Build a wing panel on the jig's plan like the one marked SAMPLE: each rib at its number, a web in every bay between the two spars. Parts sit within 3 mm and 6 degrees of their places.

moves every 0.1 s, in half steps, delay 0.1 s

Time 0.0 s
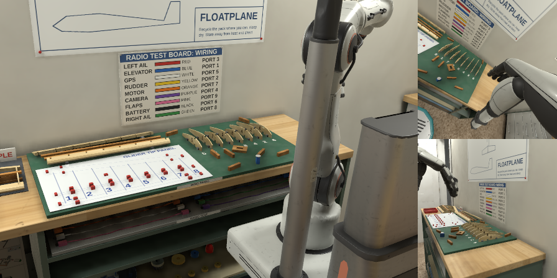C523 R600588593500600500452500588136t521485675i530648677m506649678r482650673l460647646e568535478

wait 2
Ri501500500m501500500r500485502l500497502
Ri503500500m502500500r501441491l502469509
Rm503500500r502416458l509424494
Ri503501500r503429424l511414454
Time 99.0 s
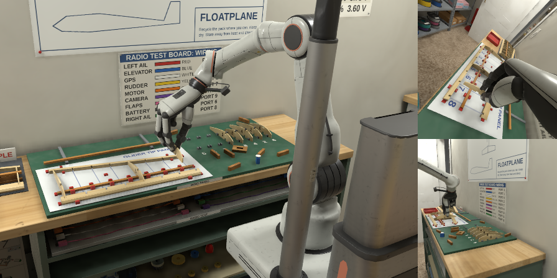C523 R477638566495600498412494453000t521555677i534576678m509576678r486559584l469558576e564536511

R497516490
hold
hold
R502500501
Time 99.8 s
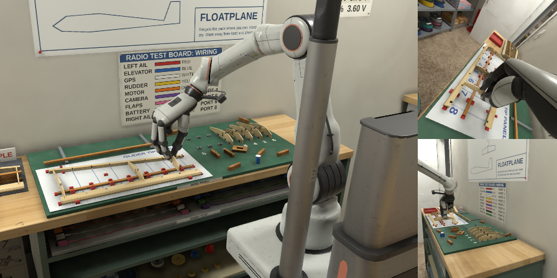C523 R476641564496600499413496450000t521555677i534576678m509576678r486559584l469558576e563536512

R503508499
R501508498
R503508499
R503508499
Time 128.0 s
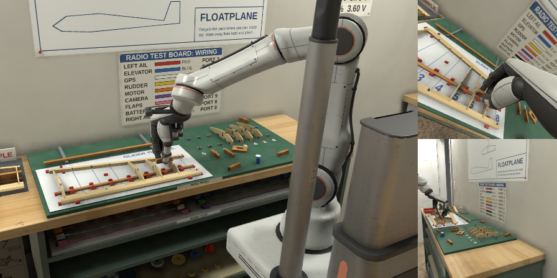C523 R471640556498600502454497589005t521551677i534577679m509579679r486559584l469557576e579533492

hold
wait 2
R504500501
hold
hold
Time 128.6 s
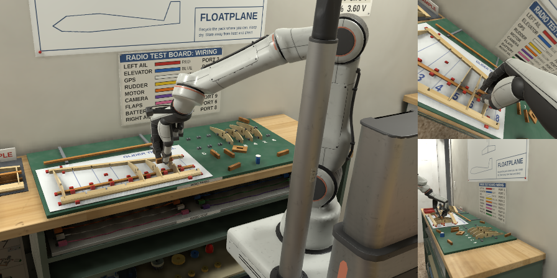C523 R472640557498600502454497589005t521551677i534577679m509579679r486559584l469557576e579533492

R502498501
hold
R502500501503502499500
R502504501503504497500
R502508501506508496500
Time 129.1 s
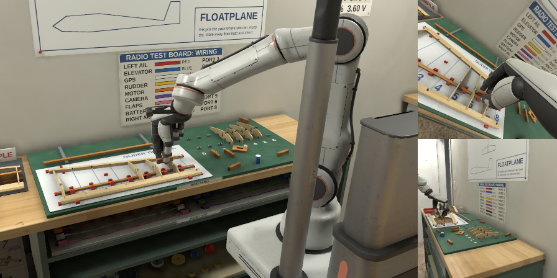C523 R472640557500600504456497590005t521551677i534577679m509579679r486559584l469557576e579533493

R500510500505506498500
R500510500
R502510501
R502510501
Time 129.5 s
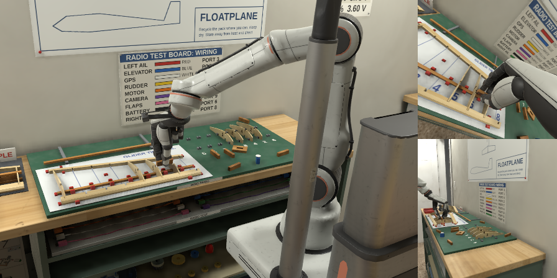C523 R472642557501600506457495590005t521551677i534577679m509579679r486559584l469557576e576533494

R503510499
R503510499
R502508501
R504508501
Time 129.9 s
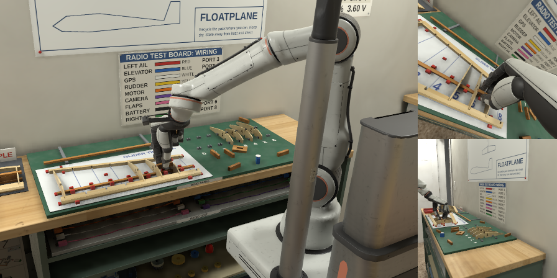C523 R472645557500600505457495590005t521551677i534577679m509579679r486559584l469557576e575533494

R504510501
R503510499
R503506499
hold
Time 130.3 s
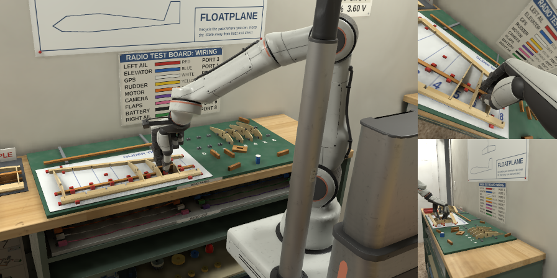C523 R472647557500600506457495590005t521551677i534577679m509579679r486559584l469557576e574533494

hold
Rt501506499i499497499
R502496501t500502499i500499499m500499499
R502494501t500499500i500501500m500501500
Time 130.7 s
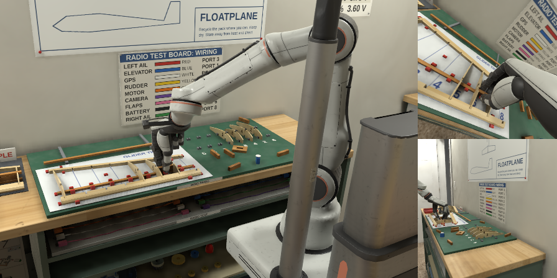C523 R472647557500600506457495590006t521550677i534577679m509579679r486559584l469557576e575533494

R502494501i500501500
R500490500t500498500i500502500m500502500
R500484500t500498500i500502500m500503500
R502476501t500496500i500505500m500505500r500500501
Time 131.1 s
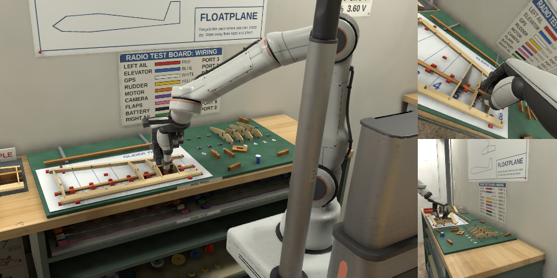C523 R472644557500600506457495590011t521548677i534580679m509582678r486559584l469557576e576533494

R502470501t500498500i500507500m500505500r500499503l501498503
R502468501t500500499i500505500l501498506
R502474501r500500503
R502484501r500500503l500501504
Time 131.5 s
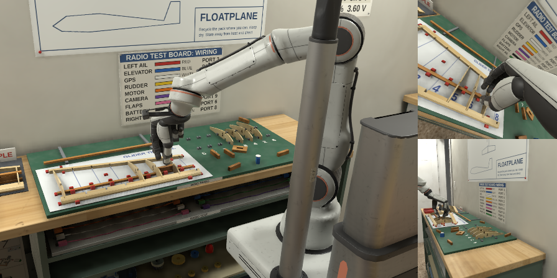C523 R472638557500600506457495590017t521547676i534585679m509586678r486558588l470555582e578533493

Rm500499499r500500503l500500503
Rr500500503
Rr500500503
Rl501500501
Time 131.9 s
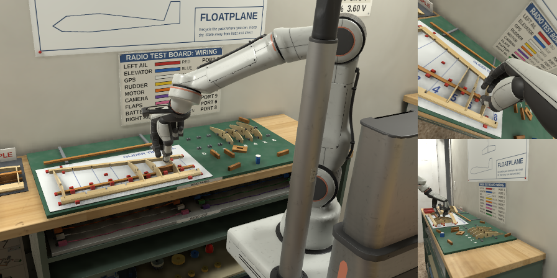C523 R472638557500600505457495590016t521547676i534585679m509585678r486558592l469555584e579533493

Rt500494502i500509502m499496497
Rt500475504i498530504m498481479r500500501
Rt500454502i493549501m499475454r500499501
Rt500448498i493548497m501483440r500499501
Rt501463496i490532494m502497452r500499501
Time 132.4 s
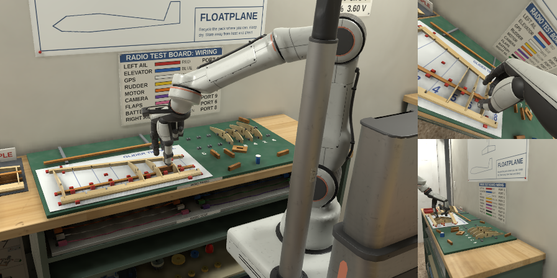C523 R472638557500600505457495590058t521514680i530625682m507561642r486558593l470555585e579533493

Rt501480496i494515496
Ri496505498
hold
hold
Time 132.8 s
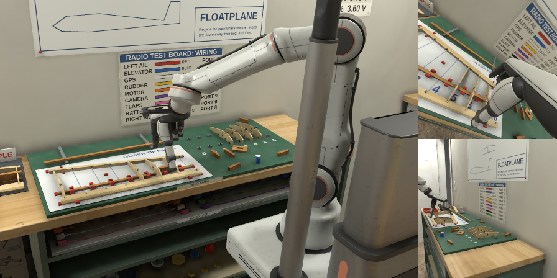C523 R472638557500600505457495590099t522485675i522648676m509562606r486557594l470555585e579533493

R510488508t500503501i500498501
R523478519t500508501i500492501
R544476533t500511501i500489501
R560482545t499512500i499489500
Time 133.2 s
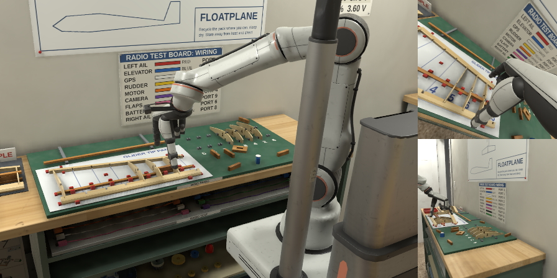C523 R477635561500600505457495590087t522493677i522640678m509562606r486557594l470555585e583533491

R570488555t499511500i499488500
R576492561t500512500i500486500
R576496559502494501500t500513500i500486500
R573498556502488501500t500512500i500486500
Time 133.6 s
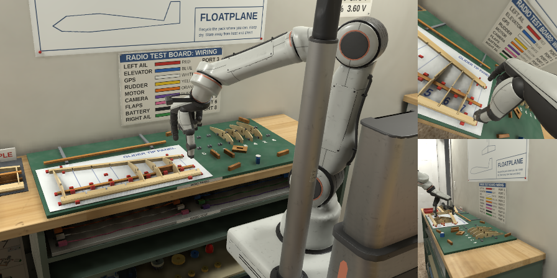C523 R490633571500600505456496590067t521505677i521625678m509562606r486557594l470555585e589534484

R562498548500484500500t500511500i500486494
R548498538501482498500t500509498i500487487
R540498531501482498500t500509494i500494491
R535498527500482500500t500510486i500497492
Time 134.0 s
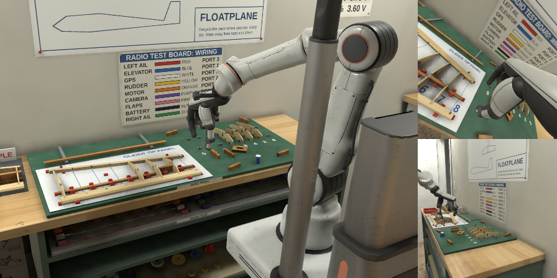C523 R502633581500600504445496583043t521520676i522606668m509562606r486557594l470555585e588535480

R533498527500480500500t501504498i500499500m500500499l500500499
R533500527501480498500t499493506i500499497l501500500
R537500528501478498500t500495508l501500500
R539500529498476499500t500503495
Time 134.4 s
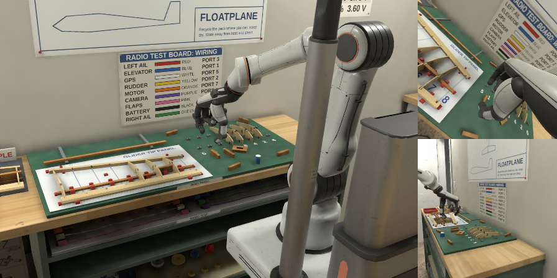C523 R510633587500600503431497572042t521520675i522605664m509562605r486557594l470555585e584534480

R541500534498474499500t500508490i500500501
R544500537498472499500t499507494i500497500m500500499r500500499l500500499
R548502538498468499500t499501493i500500499m500500501r500500501l499500500
R550504539498468499500t500500501i500498499m500499500r500500499l500500499
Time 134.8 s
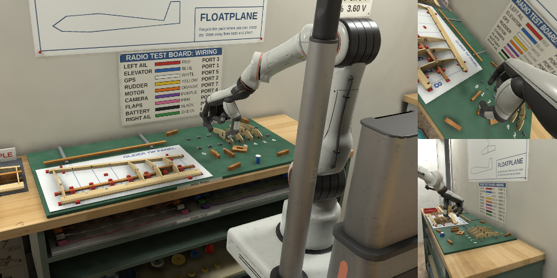C523 R518633594499600502419498558033t521528667i522604664m509562605r486557593l470555584e579533487

R550510539499468497500t500503500i500496499m500500497r500501497l500501497
R548516538499468497500t500499499i500501500m499500500r500500501l501500500
R545524535499468497500t501499496m500500501r500500501
R542534532497468497500r500500502
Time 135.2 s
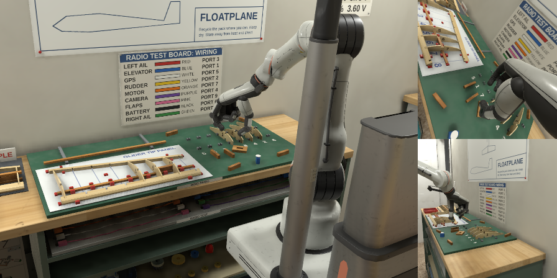C523 R529636602499600501407499536032t521529665i522603663m509562604r486557593l470556583e576533502

R535546525497472497500t500499498l500500501
R529554521498478499500
R517548512500488500500
R509536505
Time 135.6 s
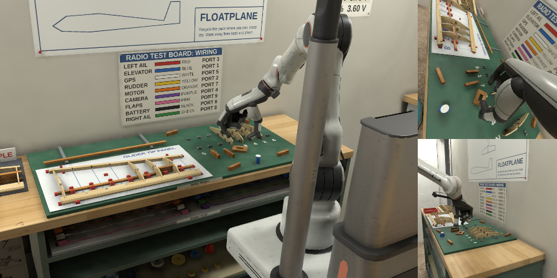C523 R536647608500600500401500517034t522528662i522605663m509562605r486557594l470555585e576536516

R503518499501500498500
hold
hold
hold
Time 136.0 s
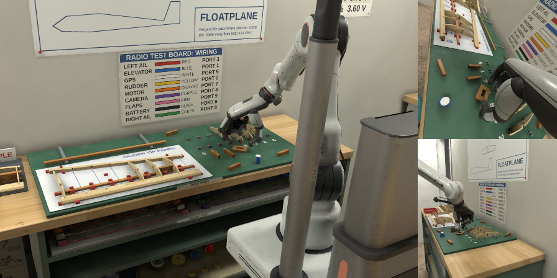C523 R536650608501600500401501517034t522528662i522605663m509562605r486557594l470555585e575536517

hold
R499498497
hold
hold
hold
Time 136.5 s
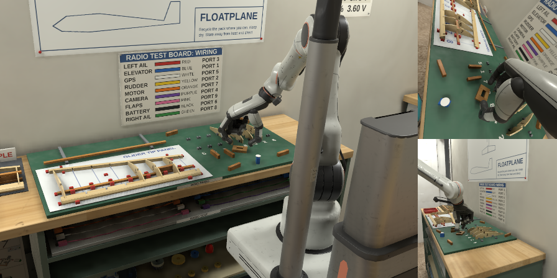C523 R536650608501600500401501517034t522528662i522605663m509562605r486557594l470555585e575536517

R501508496500498500500
R503518492500496500500
R502524494
R501520498
R501512498
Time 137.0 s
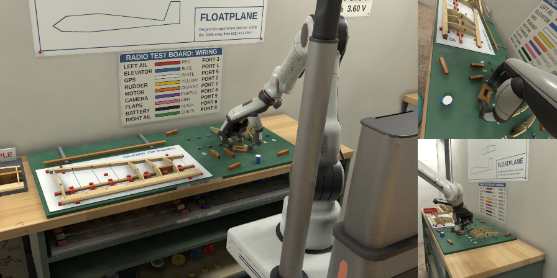C523 R536654607501600500401501515034t522528662i522605663m509562605r486557594l470555585e575537519

hold
R501500498
Ri500501501
Rt501503496i501497495
R501502498t502505493i502495494
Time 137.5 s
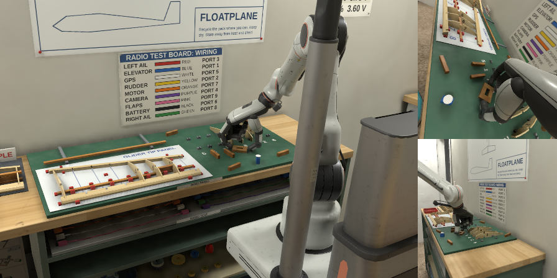C523 R536655607501600500401501515032t522529660i523603660m509562605r486557594l470555585e575537519

R500504500t502505494i501495494
R500504500t501504497i501496498
R501504498t499499503i500500501
Rt499501503i500498500m500500497r500500497l501501497
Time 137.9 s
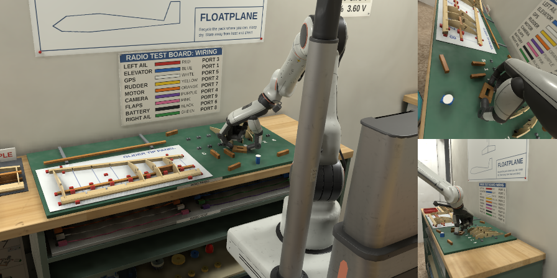C523 R536656607501600500401501516028t523532656i523600657m509562605r486557594l470555585e575537520

Rt499502503m500499495r500500496l501501496
Rt500504499i500497498r500500496
Rm500500495r500500496l501501496
Rt501504498m500500495r500500496
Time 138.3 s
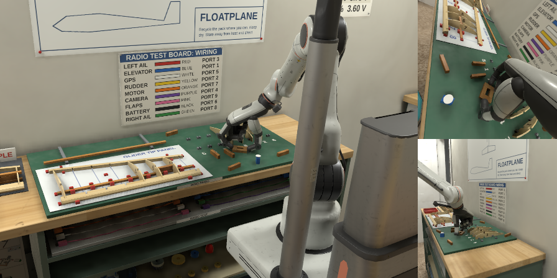C523 R536656607501600500401501515028t522531658i523600656m509561600r486557589l470557580e575537520

R500498500r500500496l500501497
R500494500m500500496r500501496l500500497
R501490498
R497474497t500504498m500501497r499501497l500501497
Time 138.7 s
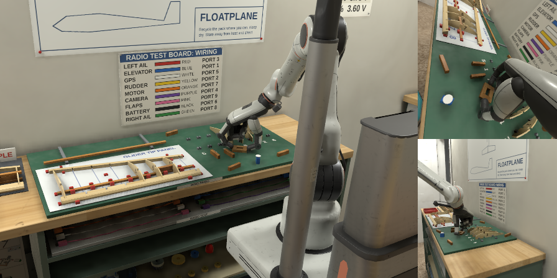C523 R536655607501600500401501515027t523532657i523600656m509561594r486558584l470557576e575537519

R490458492500502500500
R467452480500512500500i500496499m500502498r499502498
R446458466500522500500
R440470461501530498500
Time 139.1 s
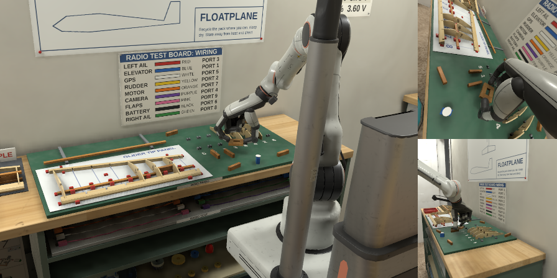C523 R528645602501600499404501527028t523532656i523600657m509563592r486559582l469558574e575535509

R443482463500534500500
R450492467501536503500
R456496469502536501500
R454496469502536501500
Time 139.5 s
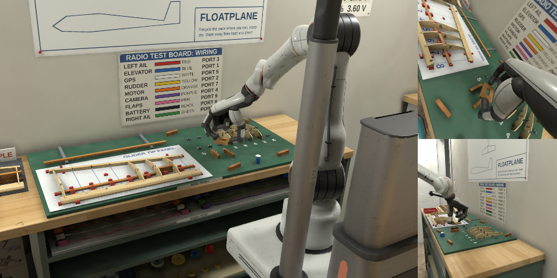C523 R516644595501600499415502552028t523532656i523600657m509563592r486560582l469558574e576533496

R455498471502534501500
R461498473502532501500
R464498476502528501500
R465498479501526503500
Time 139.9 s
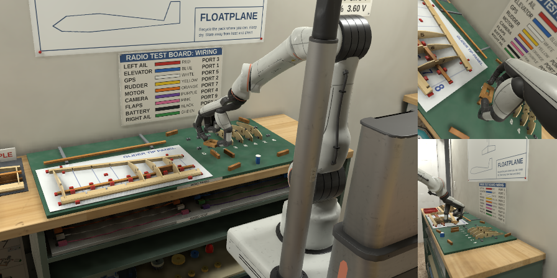C523 R508644590501600499429501571028t523532656i523600657m509563592r486560582l469558574e579533490

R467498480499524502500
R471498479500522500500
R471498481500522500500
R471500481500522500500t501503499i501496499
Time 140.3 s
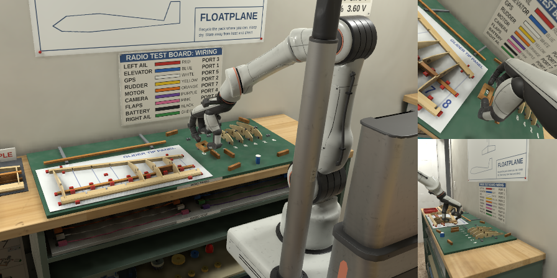C523 R501643585501600499443501582024t523535655i524597655m509563592r486560582l469558574e580533489

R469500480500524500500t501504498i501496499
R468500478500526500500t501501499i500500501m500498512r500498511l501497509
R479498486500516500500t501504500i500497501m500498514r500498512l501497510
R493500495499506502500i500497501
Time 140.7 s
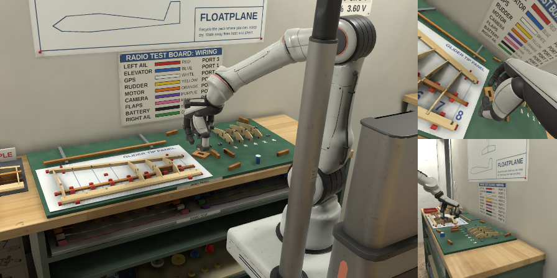C523 R496643582501600499455501589019t524537654i524595656m509561602r486557591l470556582e580533490

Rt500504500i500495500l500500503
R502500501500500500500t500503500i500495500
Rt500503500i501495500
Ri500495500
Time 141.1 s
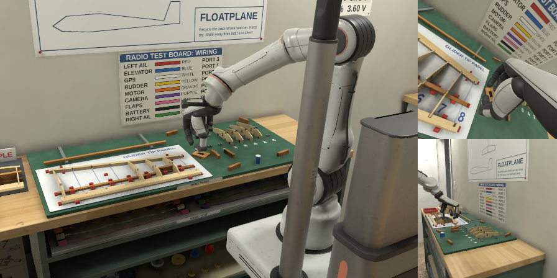C523 R495644582501600499456501590011t524542655i525588656m509561605r486558594l470555585e580533490

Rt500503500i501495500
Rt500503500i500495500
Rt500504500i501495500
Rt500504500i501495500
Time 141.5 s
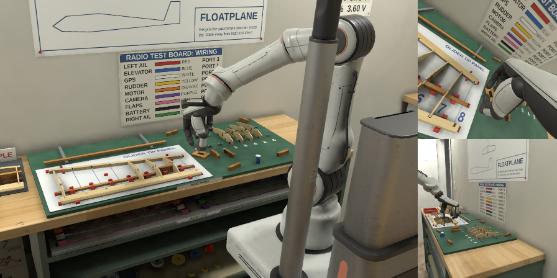C523 R495644582501600499456501590005t524546655i526583657m509561605r486558594l470555585e580533490

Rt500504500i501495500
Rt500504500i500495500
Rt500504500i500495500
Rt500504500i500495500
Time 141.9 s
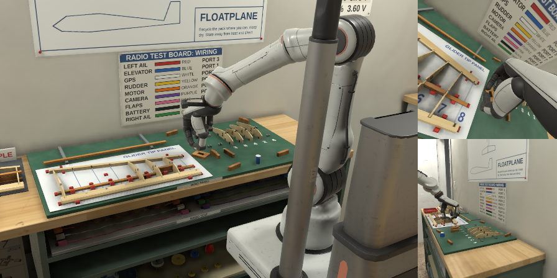C523 R495644582501600499456501590000t524550655i526578657m509561605r486558594l470555585e580533490

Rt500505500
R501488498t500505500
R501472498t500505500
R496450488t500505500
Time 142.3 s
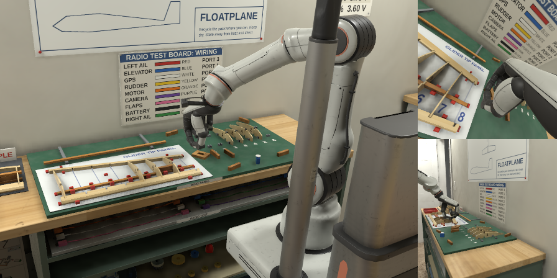C523 R495640582501600499456501590000t524556655i526575657m509561605r486558594l469555585e581533489

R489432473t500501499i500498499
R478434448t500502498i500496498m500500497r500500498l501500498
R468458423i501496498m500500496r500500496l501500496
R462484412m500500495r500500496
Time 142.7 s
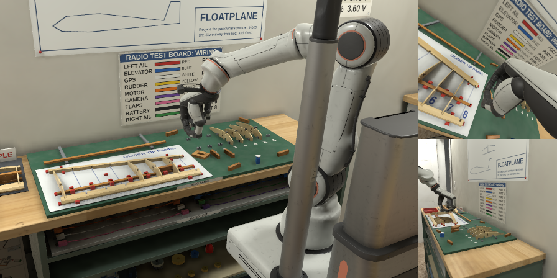C523 R491629571500600500456500590000t524556655i527574657m509561603r486558592l470556583e589534484

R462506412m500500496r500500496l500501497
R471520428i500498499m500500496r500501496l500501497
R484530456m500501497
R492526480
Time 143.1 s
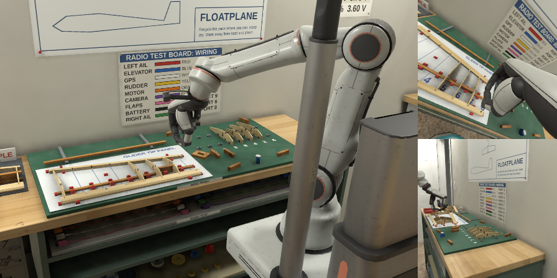C523 R484632557500600501456500590000t524556655i527574657m509562598r486558587l469557579e591535486

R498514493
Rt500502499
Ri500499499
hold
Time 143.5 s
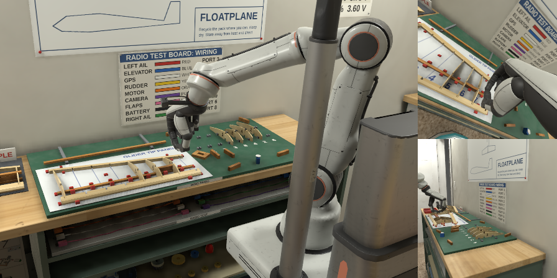C523 R484634556500600499456501590000t524556655i527574657m509562597r486558587l470557578e591534487

Rt500501499
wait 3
R507488511500498500500t500499500i500501500
R512478521500496500500t497488504i498513504m499500503r500500503l501500502
R518478538500490500500t498477507i496525507m499498505r500498504l501499505
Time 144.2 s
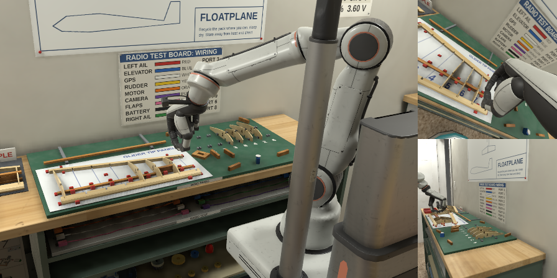C523 R485632557500600499455501589000t524555654i527575657m509562597r486558587l470557578e591535486

R522484550500482500500t496474507m500498506r500498505l500499506
R527488556500478500500i497520503m500499505r500499504l500499503
R527492556500476500500m500501503l500500502
R525498554502476501500i499506500r500501502
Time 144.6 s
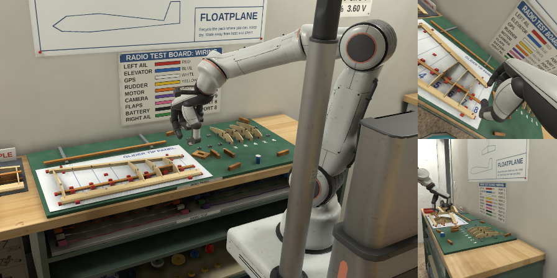C523 R489629568501600499443502582032t520528662i522603664m509561604r486556592l470555584e589534483

R524500551502478501500t501500500i500501500m500501501
R525504549502480501500t500501500i500499500
R525510547502480501500t502500500
R524520545502478501500
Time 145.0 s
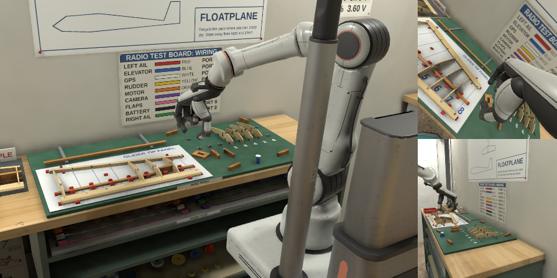C523 R494630579501600499429502571034t520528662i522605664m509562605r486557594l470556585e583534485

R521526543502476501500
R519538541500476500500
R519548535500476500500
R516554527502478501500
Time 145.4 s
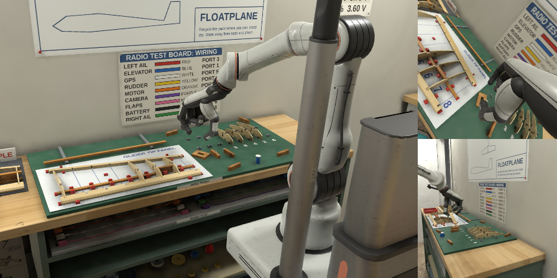C523 R499637588502600499418502557034t522528662i522605664m509562605r486557594l470556585e576533494

R510556519502482501500
R507548509
R506536502
R504516499502500501500
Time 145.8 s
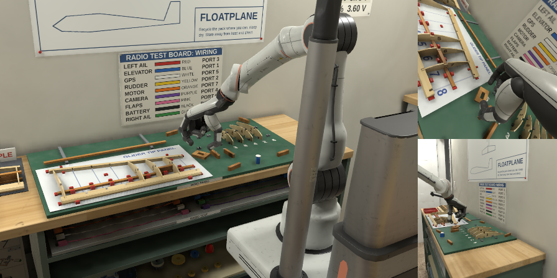C523 R500649591502600499412502547034t522528662i522605664m509562605r486557594l470556585e573533501

hold
hold
R501498498
hold
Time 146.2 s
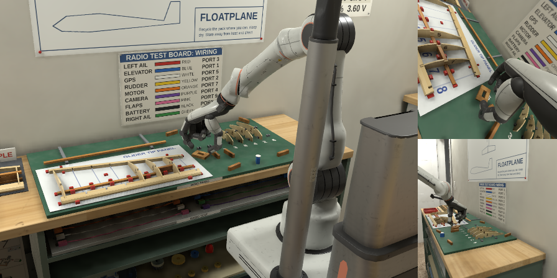C523 R500650591501600500412501547034t522528662i522605664m509562605r486557594l470556585e573533501

hold
R499508496499498502500
R498518493
R500522494499498502500
R501520496
